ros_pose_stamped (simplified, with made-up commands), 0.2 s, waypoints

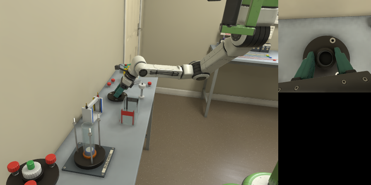R 924 -109 35, 53 15 -84, 27 -96 0, 49. Base. Camera 546 929 619, 20 -86 -46, -97 -25 5
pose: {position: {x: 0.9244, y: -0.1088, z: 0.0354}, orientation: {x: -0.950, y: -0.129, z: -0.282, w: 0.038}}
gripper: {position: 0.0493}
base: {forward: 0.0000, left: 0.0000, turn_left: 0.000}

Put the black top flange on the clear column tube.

pose: {position: {x: 0.9095, y: -0.1141, z: 0.0777}, orientation: {x: -0.950, y: -0.125, z: -0.284, w: 0.038}}
gripper: {position: 0.0411}
base: {forward: -0.0002, left: 0.0002, turn_left: 0.000}
